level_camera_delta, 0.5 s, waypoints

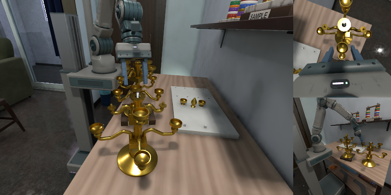R -31 167 451, 11 91 -40, -96 -1 -29, 56. Base. Camera 439, 2 45 89, 100 -3 0

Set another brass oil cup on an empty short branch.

R571460573501489500500 B500500500
